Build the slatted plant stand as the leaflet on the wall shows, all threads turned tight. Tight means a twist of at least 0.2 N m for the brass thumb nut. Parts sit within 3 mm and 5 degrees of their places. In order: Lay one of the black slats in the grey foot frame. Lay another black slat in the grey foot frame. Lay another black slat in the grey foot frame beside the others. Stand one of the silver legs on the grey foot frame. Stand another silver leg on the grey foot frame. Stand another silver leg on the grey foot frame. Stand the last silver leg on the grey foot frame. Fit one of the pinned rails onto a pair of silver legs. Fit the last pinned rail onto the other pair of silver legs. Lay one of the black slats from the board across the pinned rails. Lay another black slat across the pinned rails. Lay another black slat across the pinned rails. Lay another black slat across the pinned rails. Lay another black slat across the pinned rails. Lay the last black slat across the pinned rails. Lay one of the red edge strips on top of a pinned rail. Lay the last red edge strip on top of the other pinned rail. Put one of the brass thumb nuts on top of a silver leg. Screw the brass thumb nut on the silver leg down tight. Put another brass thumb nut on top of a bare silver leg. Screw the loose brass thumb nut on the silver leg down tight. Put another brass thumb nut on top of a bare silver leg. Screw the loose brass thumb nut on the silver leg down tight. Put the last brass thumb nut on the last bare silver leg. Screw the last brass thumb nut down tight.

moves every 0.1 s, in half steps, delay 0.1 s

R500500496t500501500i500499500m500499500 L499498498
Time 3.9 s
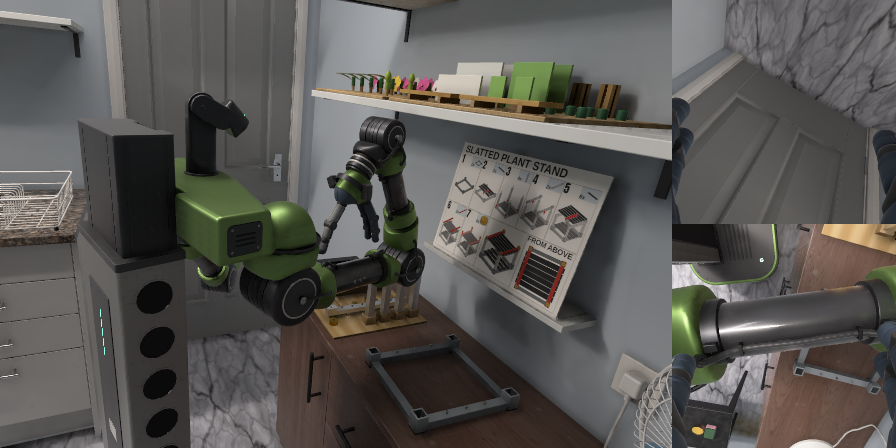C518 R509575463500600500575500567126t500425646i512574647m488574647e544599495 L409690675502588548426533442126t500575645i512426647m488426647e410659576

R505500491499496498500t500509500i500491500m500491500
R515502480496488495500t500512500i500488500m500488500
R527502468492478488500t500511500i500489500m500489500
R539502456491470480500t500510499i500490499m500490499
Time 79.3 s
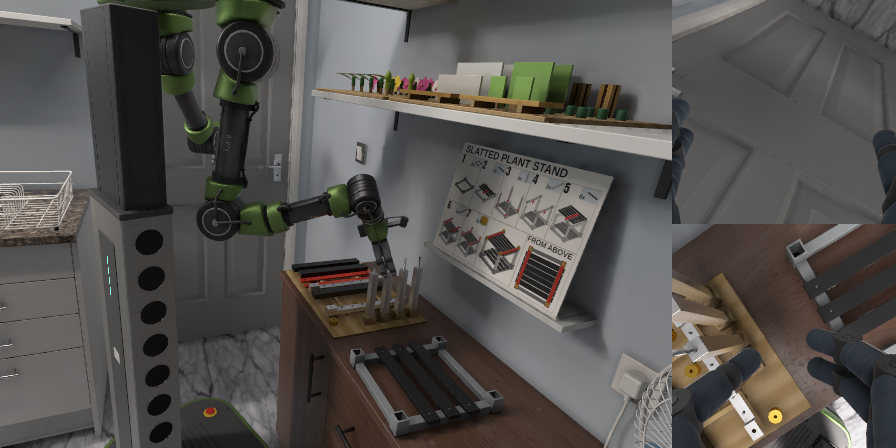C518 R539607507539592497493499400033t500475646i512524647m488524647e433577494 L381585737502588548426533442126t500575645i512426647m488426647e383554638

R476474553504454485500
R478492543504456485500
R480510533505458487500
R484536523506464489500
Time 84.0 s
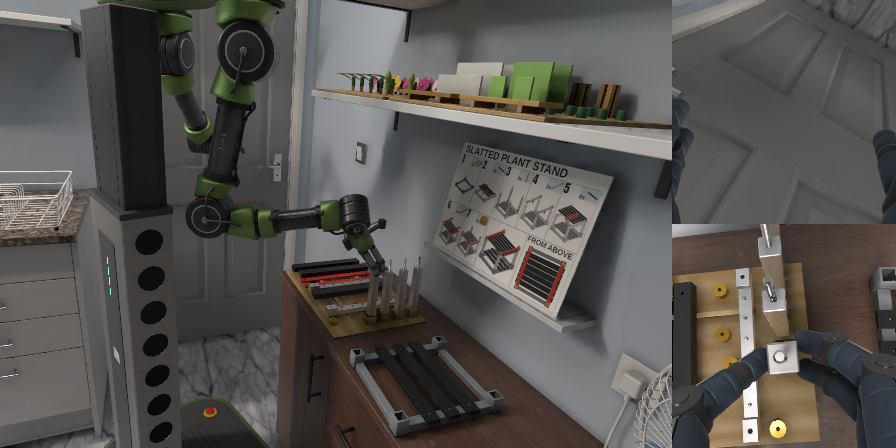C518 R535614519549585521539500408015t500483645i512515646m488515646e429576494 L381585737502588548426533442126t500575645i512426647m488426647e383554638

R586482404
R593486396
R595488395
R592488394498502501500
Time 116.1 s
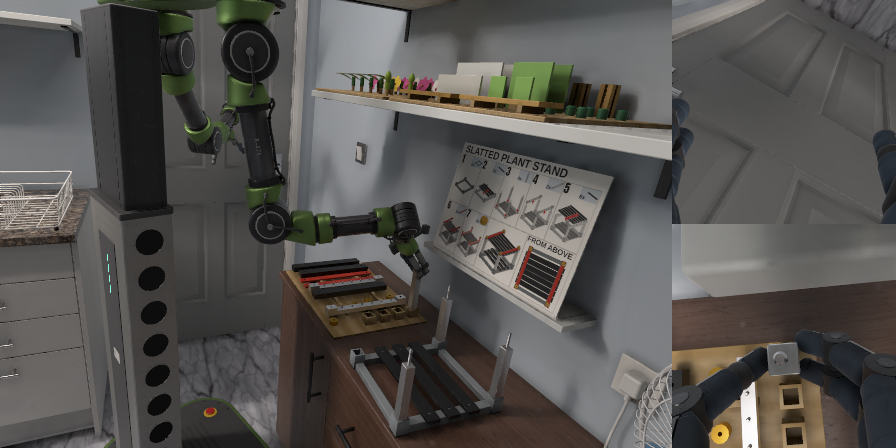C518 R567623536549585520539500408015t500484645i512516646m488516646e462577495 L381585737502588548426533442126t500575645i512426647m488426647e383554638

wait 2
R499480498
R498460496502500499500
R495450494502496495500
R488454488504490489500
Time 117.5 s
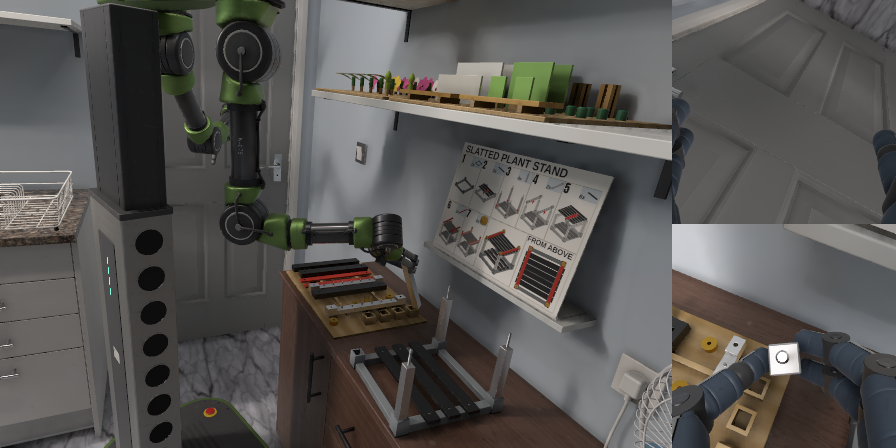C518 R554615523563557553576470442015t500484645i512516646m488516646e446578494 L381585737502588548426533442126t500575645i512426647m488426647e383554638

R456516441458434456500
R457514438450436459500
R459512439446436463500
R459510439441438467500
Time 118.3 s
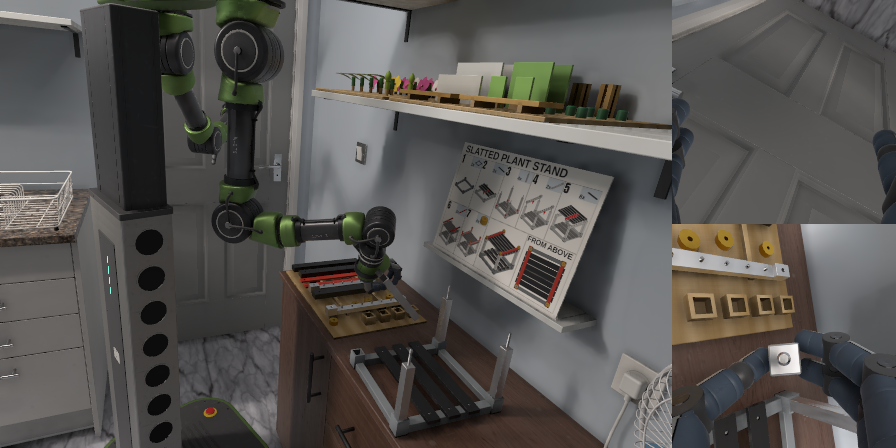C518 R539620503544570557565432534015t500484645i512516646m488516646e442578495 L381585737502588548426533442126t500575645i512426647m488426647e383554638

R466492436428446496500
R466486436427446503500
R467482438429446513500
R469476437430446521500
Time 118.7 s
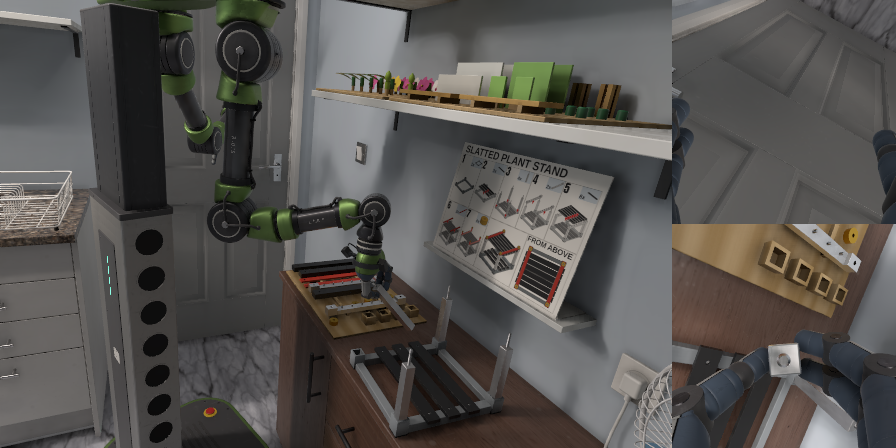C518 R533619494532587538548451573015t500484645i512516646m488516646e440578494 L381585737502588548426533442126t500575645i512426647m488426647e383554638

R472474438436444529500
R475472441443442535500
R478472446453440546500
R482472451462440552500
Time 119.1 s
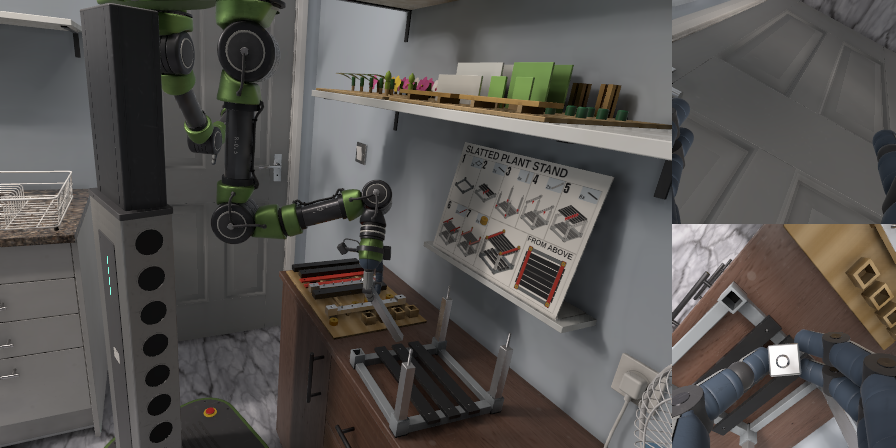C518 R527616483509599509523489597015t500484645i512516646m488516646e442578493 L381585737502588548426533442126t500575645i512426647m488426647e383554638

R486478460475442562500
R490482469488444565500
R495488478498452563500
R498494486504460557500
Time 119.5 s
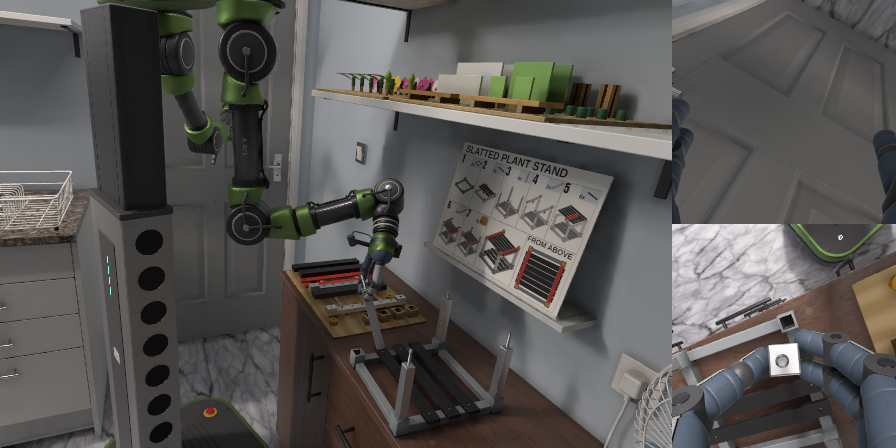C518 R524612475476596489489508599015t500484645i512516646m488516646e451578493 L381585737502588548426533442126t500575645i512426647m488426647e383554638

R500504491507472543500
R500510496507482530500
R498510496
R499506498502496505500
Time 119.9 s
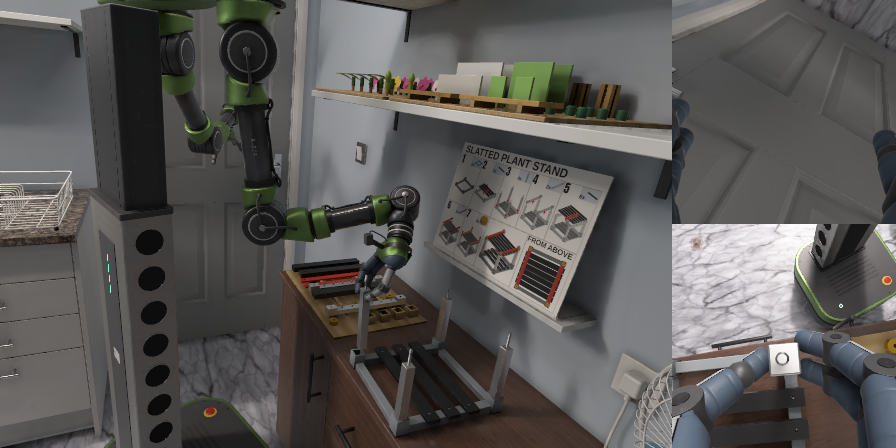C518 R523612474452586485468499595015t500484645i512516646m488516646e459578494 L381585737502588548426533442126t500575645i512426647m488426647e383554638

hold
hold
hold
R500510496
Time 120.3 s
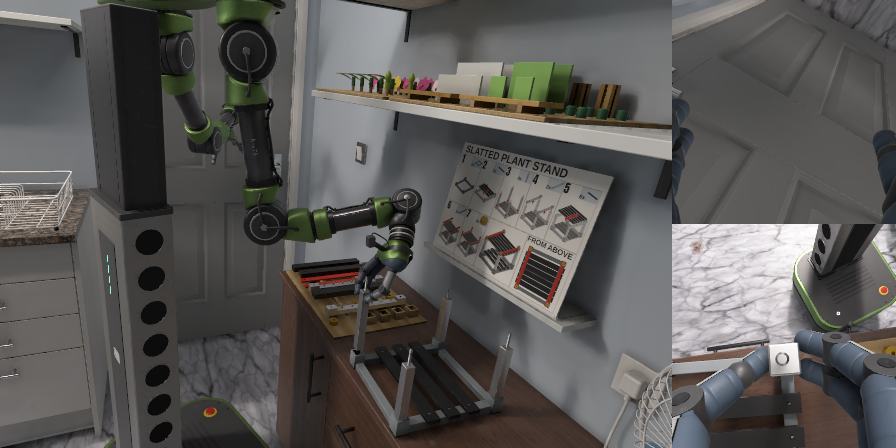C518 R523613474450585485467497594015t500484645i512516646m488516646e460578494 L381585737502588548426533442126t500575645i512426647m488426647e383554638

R499518494
R498524495
R498522496
hold
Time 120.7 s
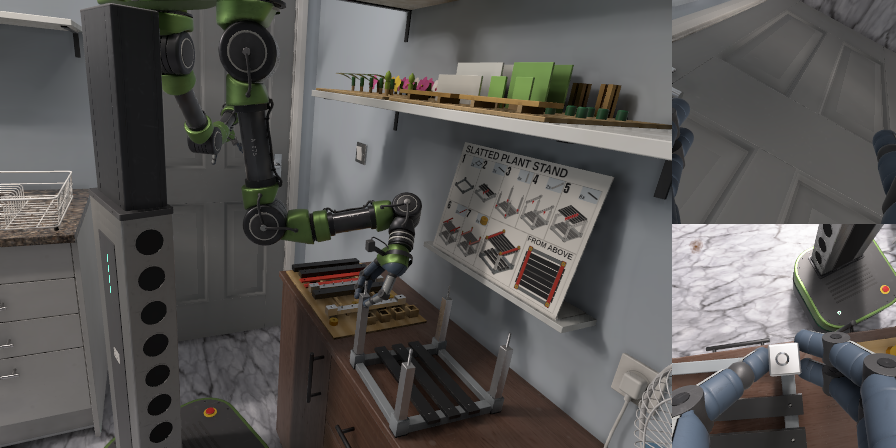C518 R523616473450585485467497594015t500484645i512516646m488516646e460578494 L381585737502588548426533442126t500575645i512426647m488426647e383554638

R499506498
hold
hold
hold
R499514498
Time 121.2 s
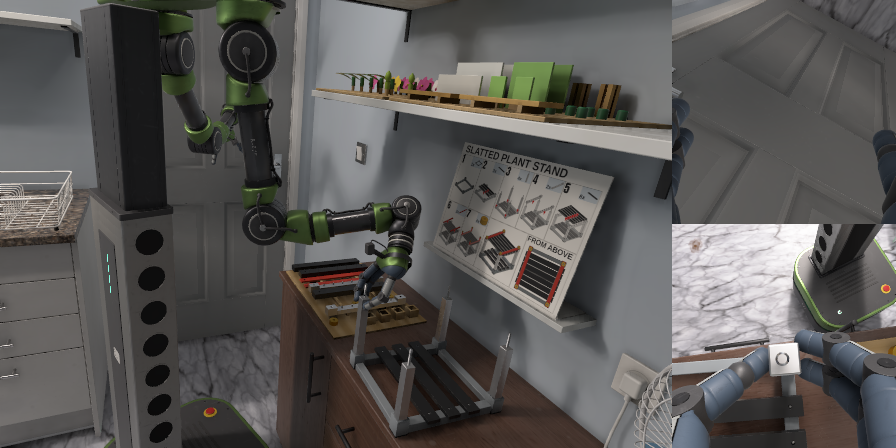C518 R523617473450585485467497594015t500484645i512516646m488516646e459578494 L381585737502588548426533442126t500575645i512426647m488426647e383554638

R499528498
R499540498
R499540498
R499528498
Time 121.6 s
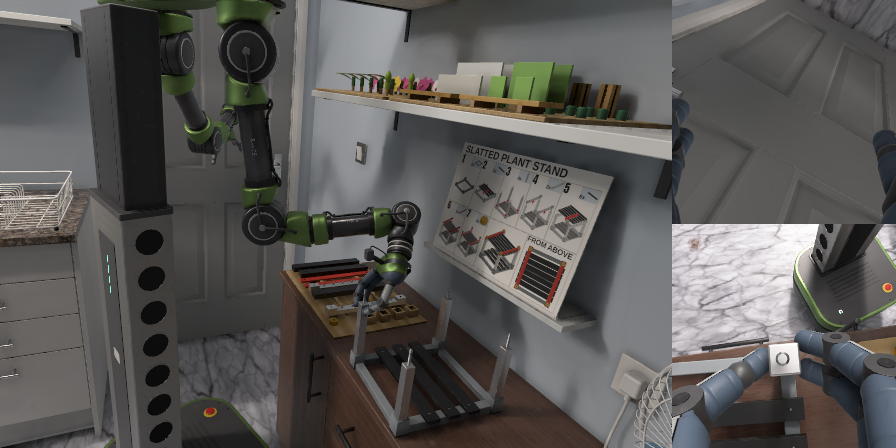C518 R523622473450585485467497594015t500484645i512516646m488516646e459578494 L381585737502588548426533442126t500575645i512426647m488426647e383554638

R499514498t500509497i500491497m500491497
Rt500503499i500497499m500497499
Rt500499500i500501500m500501500
Rt500498500i500502500m500502500
Rt500497500i500503500m500503500
Rt500496500i500504500m500504500
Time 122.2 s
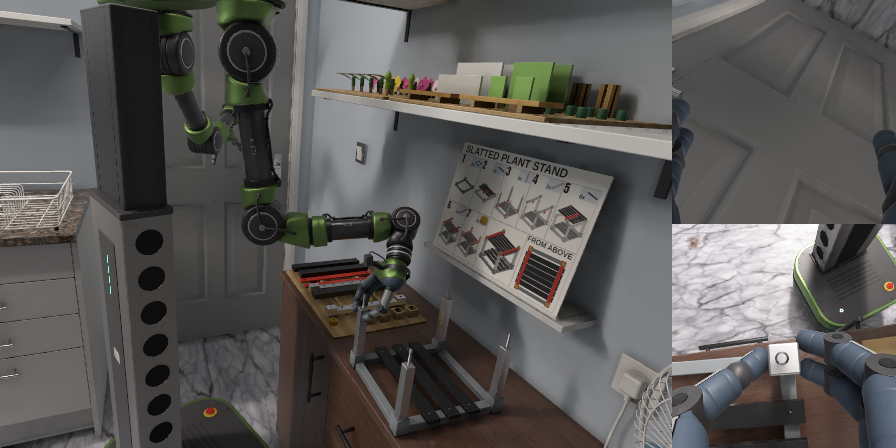C518 R523624473450585485467497594019t500482645i512518646m488518646e459578494 L381585737502588548426533442126t500575645i512426647m488426647e383554638

Rt500494500i500505500m500505500
hold
Ri500503500m500503500
hold
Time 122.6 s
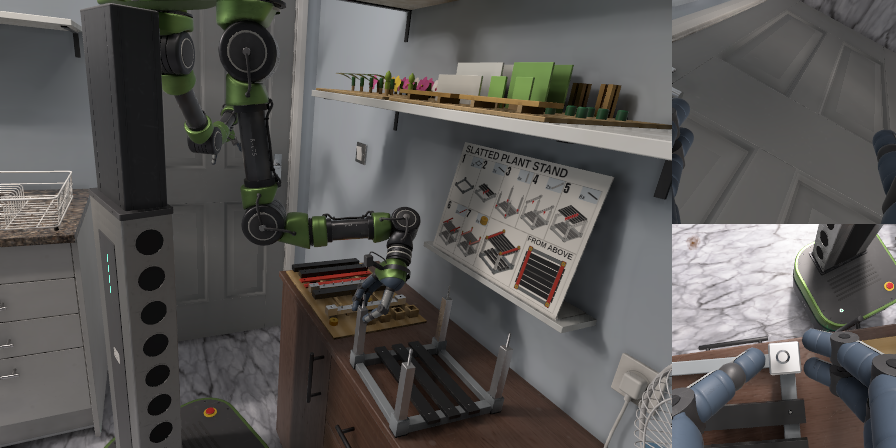C518 R523624473450585485467497594029t500476645i512523646m488522646e459578494 L381585737502588548426533442126t500575645i512426647m488426647e383554638

hold
hold
hold
hold
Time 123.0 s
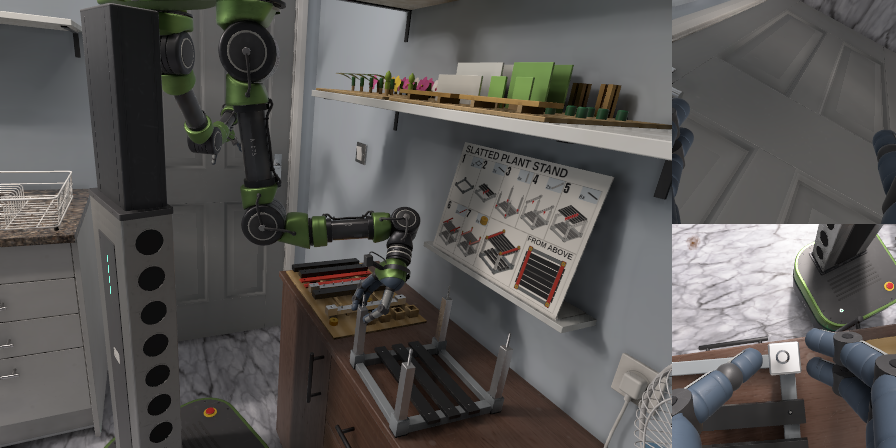C518 R523624473450585485467497594031t500476645i512524646m488524646e459578494 L381585737502588548426533442126t500575645i512426647m488426647e383554638

hold
R509484500
R517470503
R525458506501500497500
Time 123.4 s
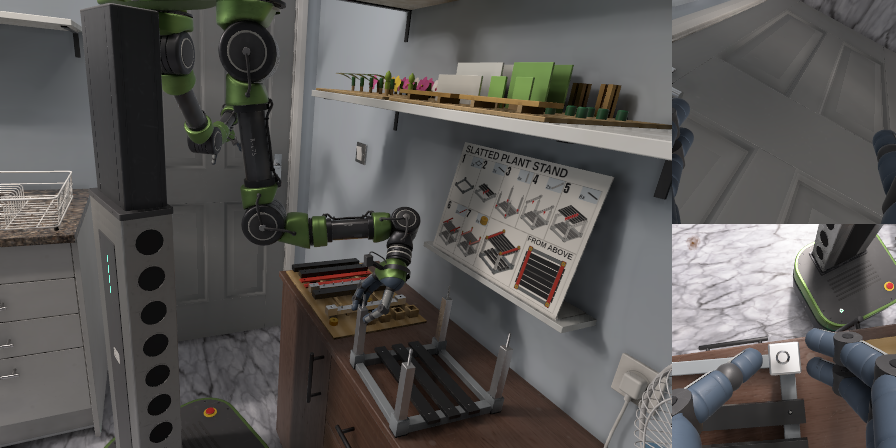C518 R523624473450585485467497594031t500476645i512524646m488524646e459578494 L381585737502588548426533442126t500575645i512426647m488426647e383554638

R528462514502500495500t500499500
R539482537505498487500t500503499i500497499m500497499
R545506565507498477500t500501500i500498500m500498500
R544526592509496472500t500504499i500496499m500497499
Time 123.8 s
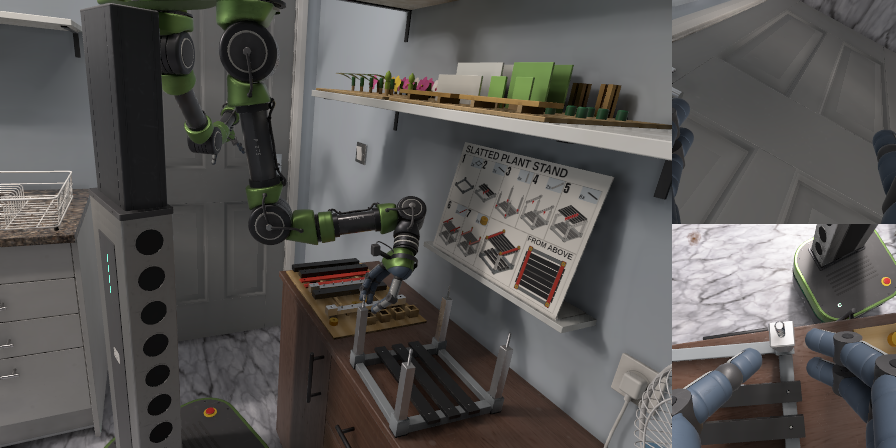C518 R528618476453587485466498594031t500476645i512523646m488523646e463577494 L381585737502588548426533442126t500575645i512426647m488426647e383554638

R536538607510498469500t500509497i500493498m500493498
R524544615510498474500t500501500i500499500m500499500
R516546616511498475500t500504500i500497500m500497500
R509548617509498476500t500495503i500504502m500504502
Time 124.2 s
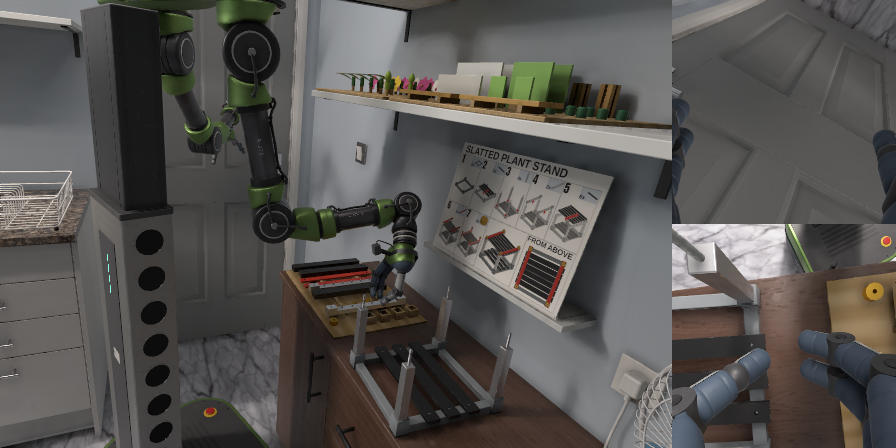C518 R536625496470595489464499593020t500481643i512518645m488519645e463577497 L381585737502588548426533442126t500575645i512426647m488426647e383554638

R506550618511498475500t500496502
R503552617511498475500
R500552616511498475500
R499552615511496475500
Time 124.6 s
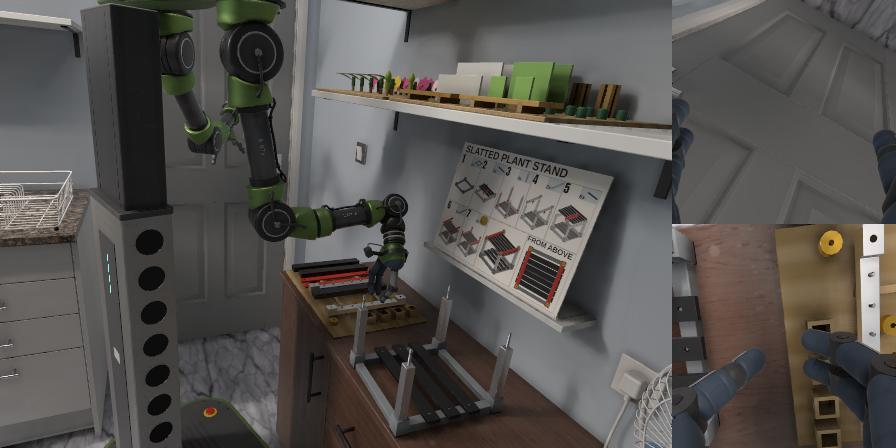C518 R538633517484598494463500593027t500477646i512521647m488522647e462577500 L381585737502588548426533442126t500575645i512426647m488426647e383554638

R500550610510496478500
R499546595509498481500
R500540577509498485500
R499530547507500490500
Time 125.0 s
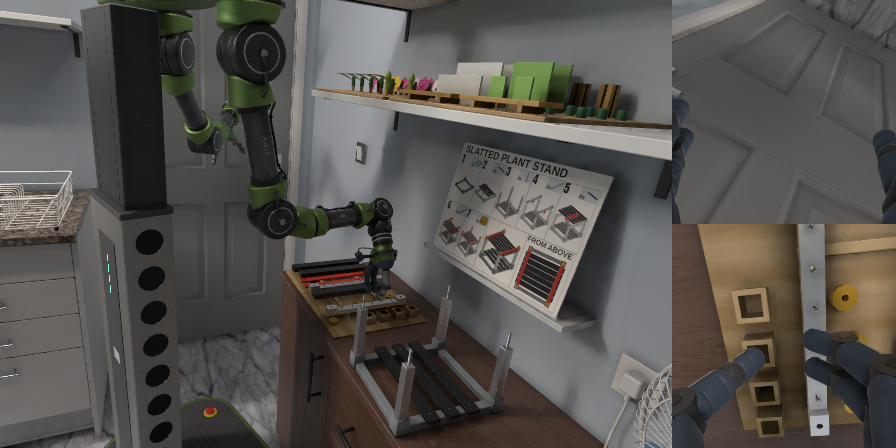C518 R538642535497600498461501592027t500477646i512522647m488522647e463577503 L381585737502588548426533442126t500575645i512426647m488426647e383554638

R499522522
hold
hold
hold
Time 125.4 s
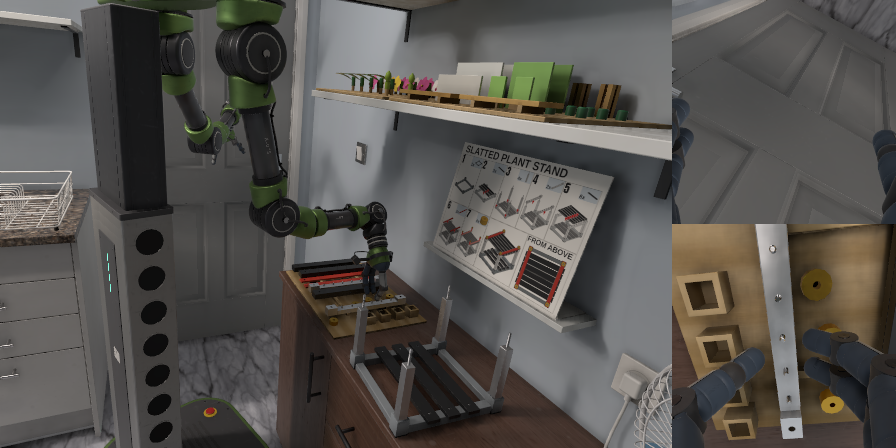C518 R538646540500600500461500592027t500477646i512522647m488522647e463577504 L381585737502588548426533442126t500575645i512426647m488426647e383554638

hold
R500514496
R500526496
R500534496
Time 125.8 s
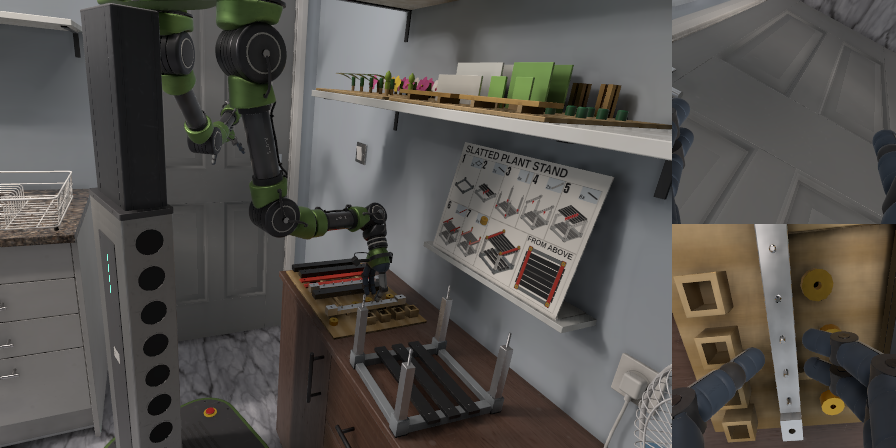C518 R538647540500600500461500592027t500477646i512522647m488522647e463577504 L381585737502588548426533442126t500575645i512426647m488426647e383554638

R500532496
R499530498
R499526498
R499516498
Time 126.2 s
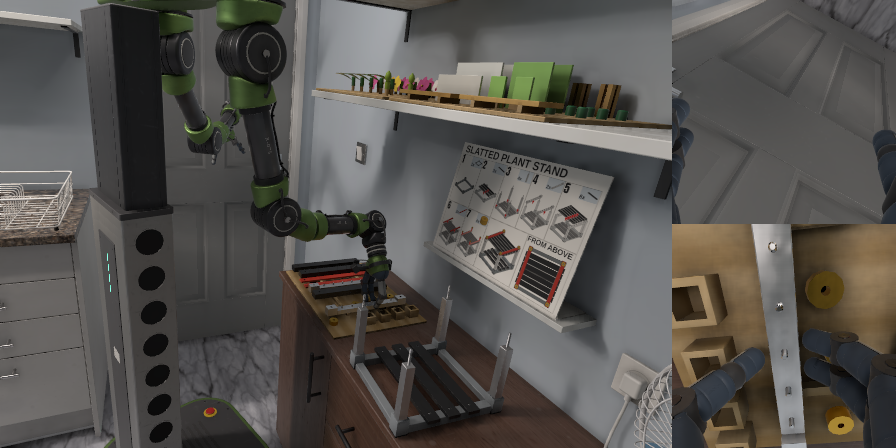C518 R538653540500600500461500592027t500477646i512522647m488522647e464576505 L381585737502588548426533442126t500575645i512426647m488426647e383554638

hold
hold
hold
R501500497t500506500i500495500m500495500
hold
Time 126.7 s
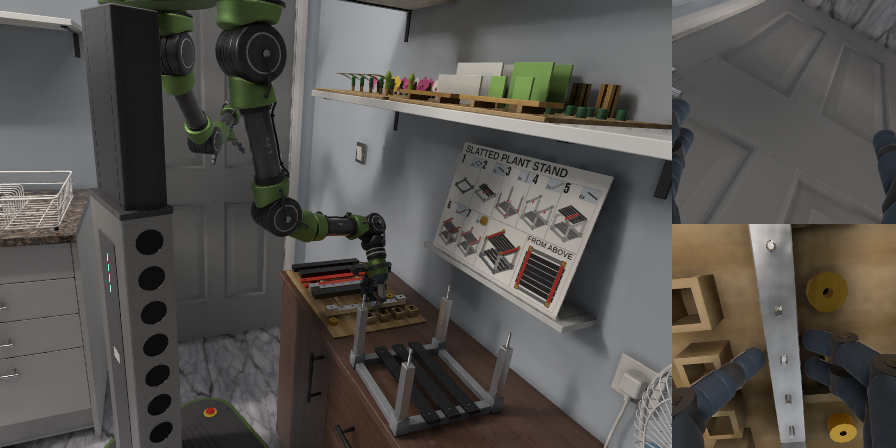C518 R538654540500600500461500592026t500478646i512521647m488521647e464576505 L381585737502588548426533442126t500575645i512426647m488426647e383554638

Ri500494500m500494500
Rt500503500i500494500m500494500
Rt500504499i500497499m500497499
Rt500510496i500494497m500494497
Rt500515494i500491496m500491496
Rt500515494i500490496m500490496
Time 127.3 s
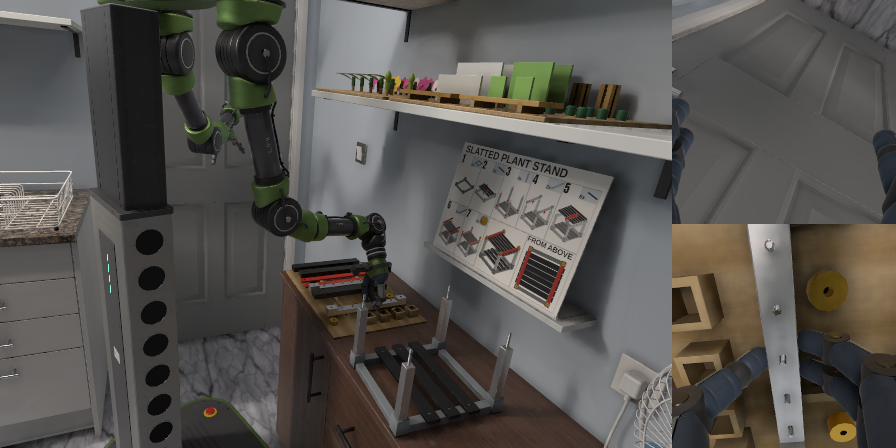C518 R538654540500600500461500592018t500482646i512517647m488517647e465576505 L381585737502588548426533442126t500575645i512426647m488426647e383554638

Ri500489496m500489496
hold
hold
R499482498
R500466496
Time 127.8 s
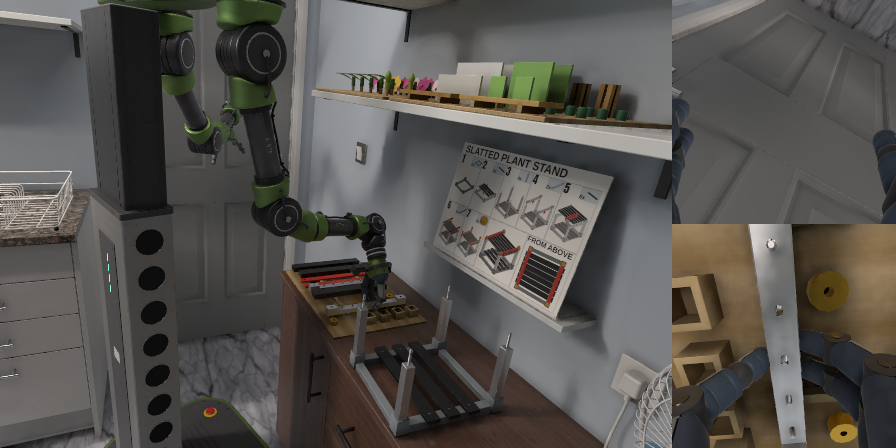C518 R538654540500600500461500592017t500483645i512517647m488517647e464576505 L381585737502588548426533442126t500575645i512426647m488426647e383554638

R506448484
R511436466
R519420445
R527408428
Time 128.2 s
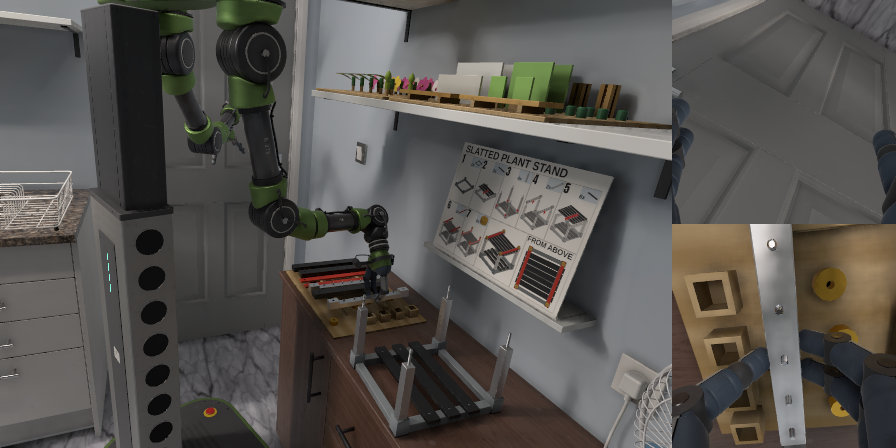C518 R540644536500600501461499592017t500483645i512517647m488517646e462577503 L381585737502588548426533442126t500575645i512426647m488426647e383554638

R533400417500502500500
R534400410
R533402408
R534406405
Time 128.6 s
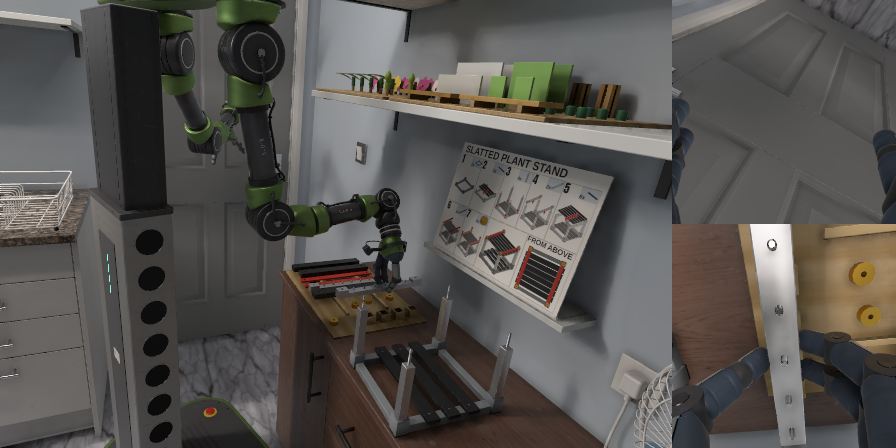C518 R545629523500600501462499592017t500483645i512517647m488517646e461577500 L381585737502588548426533442126t500575645i512426647m488426647e383554638

R534410401498502501500
R534416397
R536422391
R535430385499502498500
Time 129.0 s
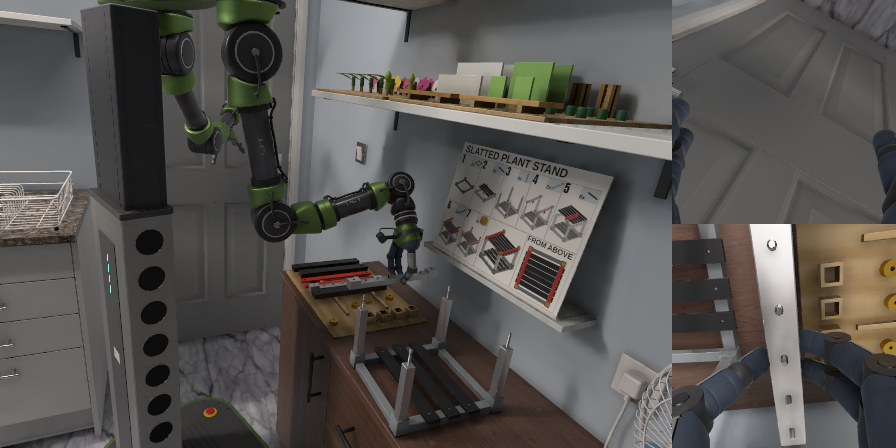C518 R551613506499600501462499593017t500483645i512517647m488517646e463577498 L381585737502588548426533442126t500575645i512426647m488426647e383554638

R537440380499504498500
R538450377
R539464374498504501500
R540478372
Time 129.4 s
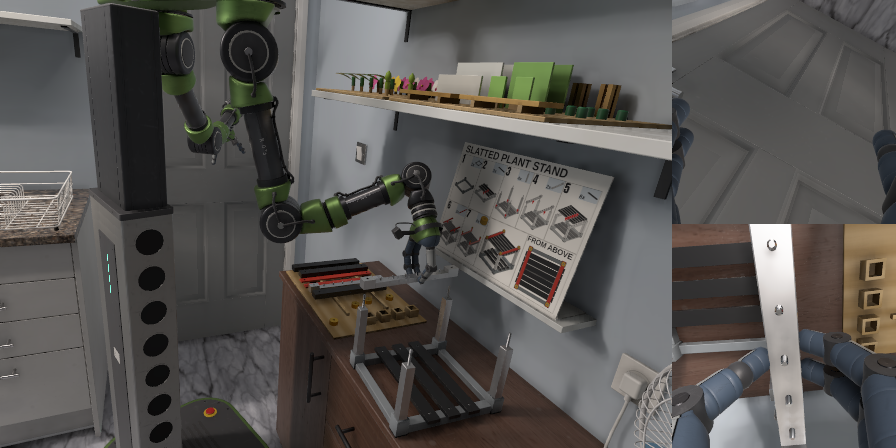C518 R557603486500600501464499593017t500483645i512517647m488517646e468576495 L381585737502588548426533442126t500575645i512426647m488426647e383554638

R540490370
R541498367500502500500
R539506368499502498500
R536512372499504498500
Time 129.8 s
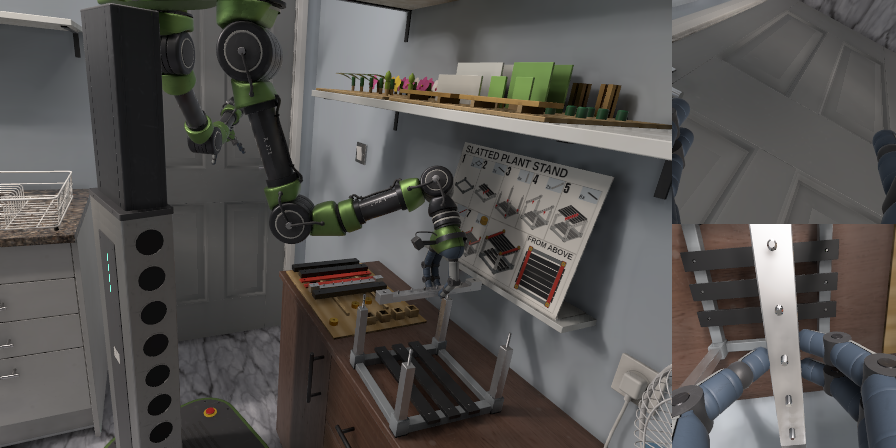C518 R564602464499600501465499594017t500483645i512517647m488517646e476574490 L381585737502588548426533442126t500575645i512426647m488426647e383554638

R533516384
R529518399
R523520421
R515518442
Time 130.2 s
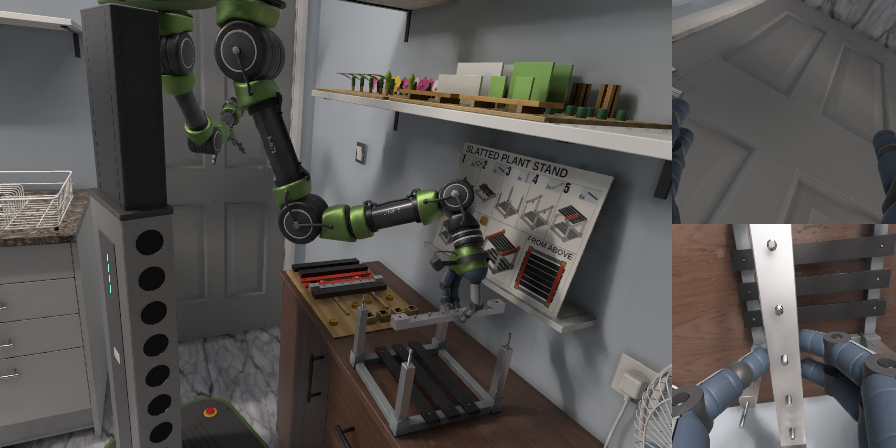C518 R570606443500600501467499594017t500483645i512517647m488517646e484571483 L381585737502588548426533442126t500575645i512426647m488426647e383554638

R509510467
hold
hold
hold
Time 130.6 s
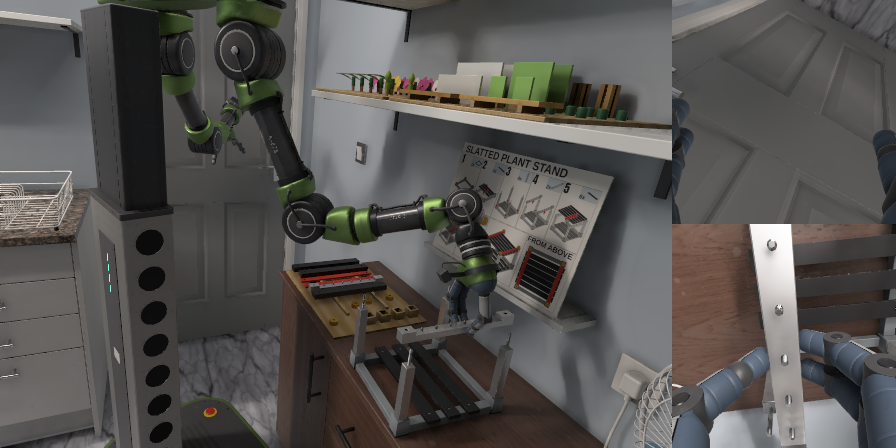C518 R572607439500600501467499594017t500483645i512517647m488517646e486570481 L381585737502588548426533442126t500575645i512426647m488426647e383554638

hold
hold
hold
R498498501
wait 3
R502502486501500502500
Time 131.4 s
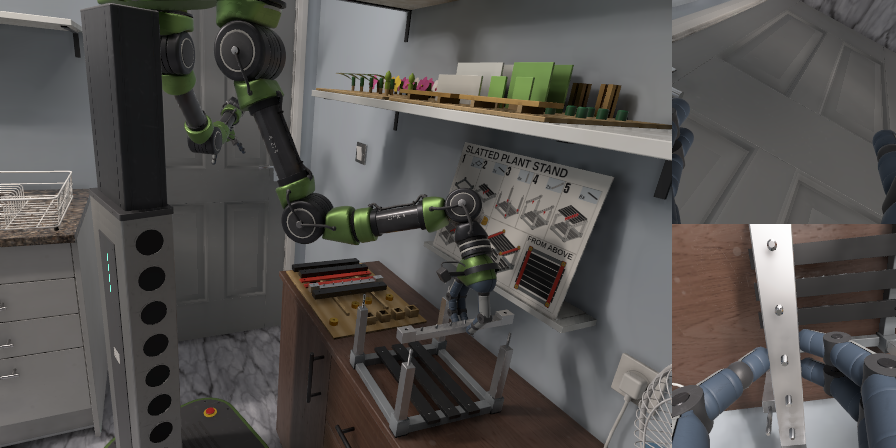C518 R572607439500600500467500594017t500483645i512517647m488517646e486570481 L381585737502588548426533442126t500575645i512426647m488426647e383554638

R507504473502500504500
R510506465
R510506465502500504500
R506504475
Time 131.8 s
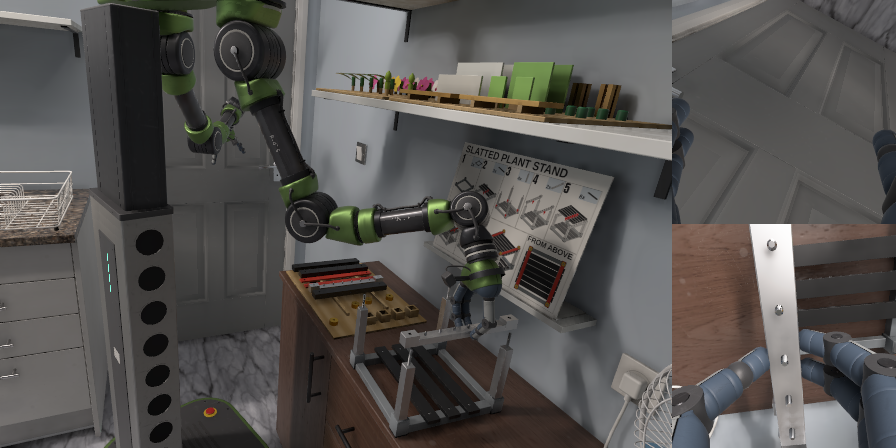C518 R573608435498600501467498594017t500483645i512517647m488517646e488569480 L381585737502588548426533442126t500575645i512426647m488426647e383554638

hold
R498504496
R497506499
R497510499
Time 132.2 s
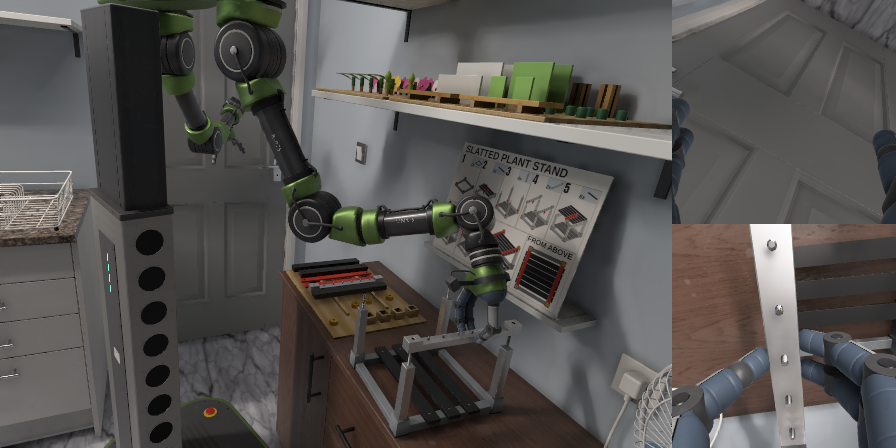C518 R574609433497600502467498594017t500483645i512517647m488517646e490568478 L381585737502588548426533442126t500575645i512426647m488426647e383554638

R497512499
hold
hold
hold
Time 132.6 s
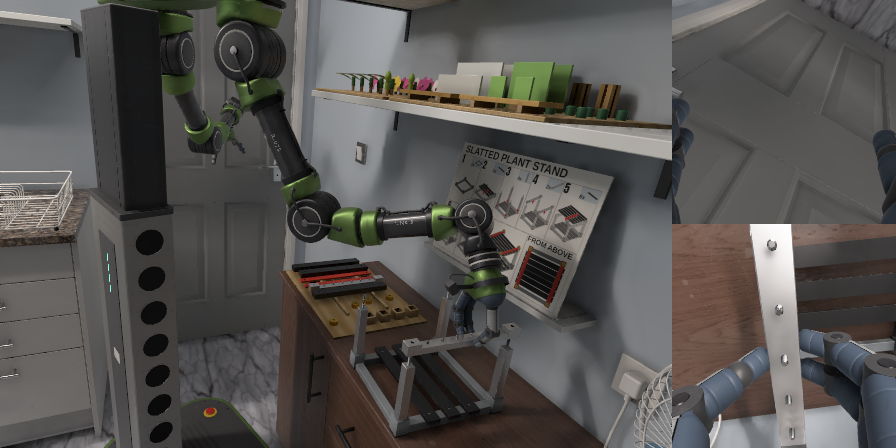C518 R574611433497600502467498594017t500483645i512517647m488517646e489568478 L381585737502588548426533442126t500575645i512426647m488426647e383554638

hold
R497514499
R499528498
R497538499
R499538498
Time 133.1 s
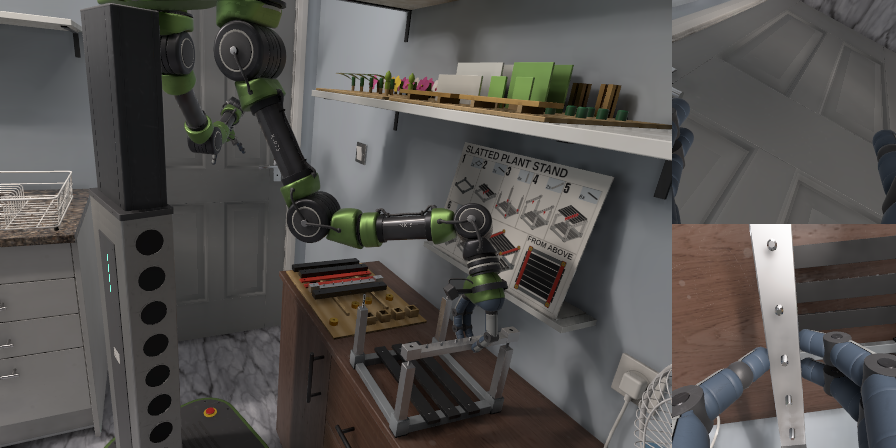C518 R574615433497600502467498594017t500483645i512517647m488517646e489568478 L381585737502588548426533442126t500575645i512426647m488426647e383554638

R497526499
Rt500510496i500491497m500492497
R497502499t500503499i500497499m500497499
Rt500499500i500501500m500501500
Rt500498500i500502500m500502500
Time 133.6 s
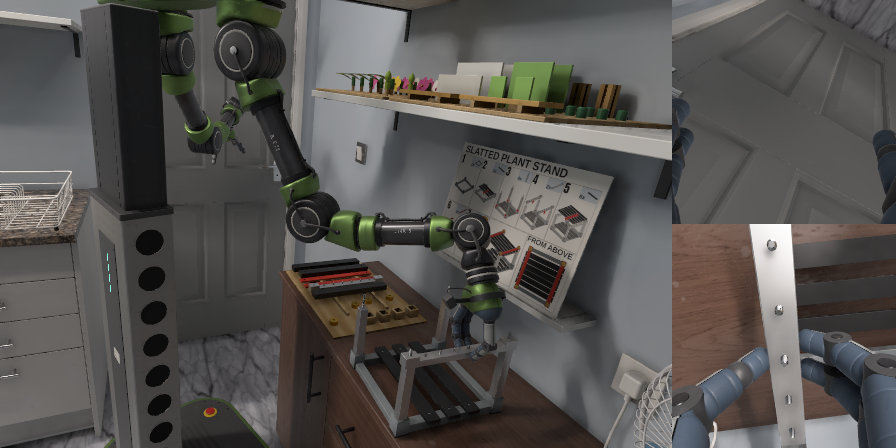C518 R574618433497600501467498594018t500482645i512517647m488517646e488568478 L381585737502588548426533442126t500575645i512426647m488426647e383554638

Rt500497500i500503500m500503500
Rt500496500i500504500m500504500
Rt500495500i500504500m500504500
hold
Rt500498500
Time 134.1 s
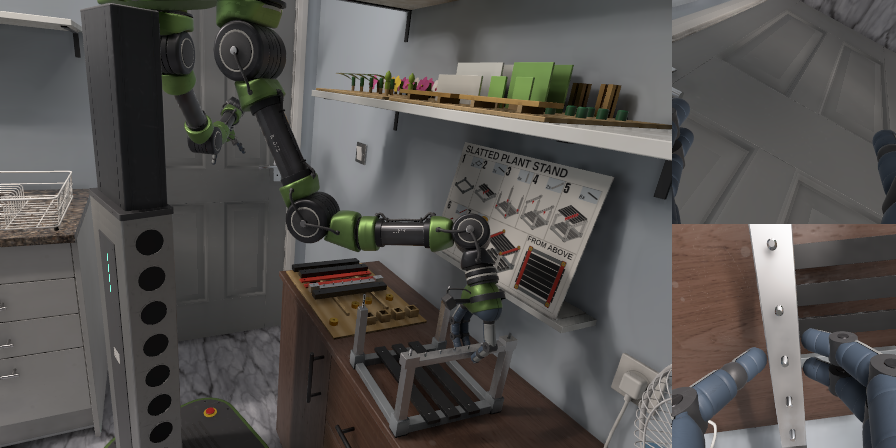C518 R574618433497600502467498594027t500478645i512522647m488522647e488568478 L381585737502588548426533442126t500575645i512426647m488426647e383554638

hold
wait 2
R500480500
R500462500i500499500m500499500
R498448505t500504499i500496499m500497499
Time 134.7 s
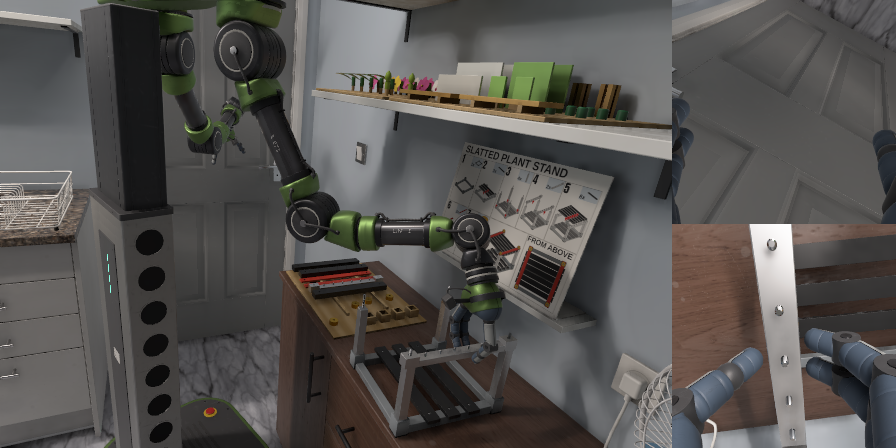C518 R574618433497600501467498594030t500476645i512523647m488523647e488568478 L381585737502588548426533442126t500575645i512426647m488426647e383554638

R493448514t500501500i500499500m500499500
R487456539498500501500t500504499i500497499m500497499
R481466564497498499500t500499500i500501500m500500501
R474480593497498497500
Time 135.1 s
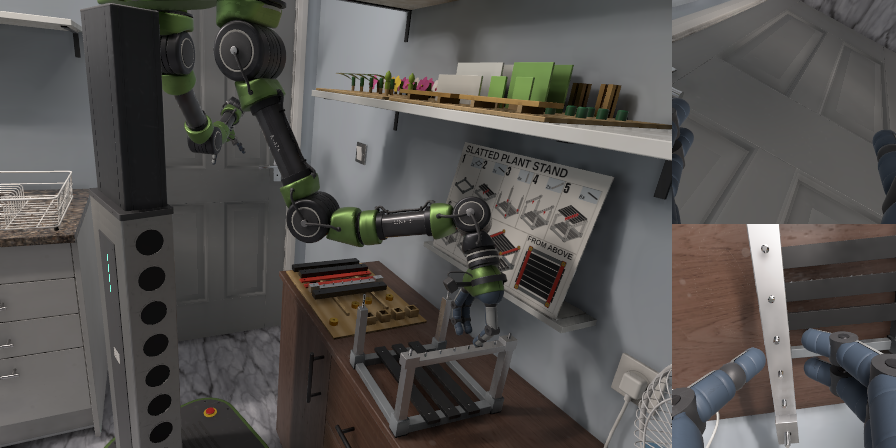C518 R573609435498600501467498594026t500478645i512521646m488521646e488568479 L381585737502588548426533442126t500575645i512426647m488426647e383554638

R468496613t500499501
R462508625498498496500
R459518627
R456524626499498498500
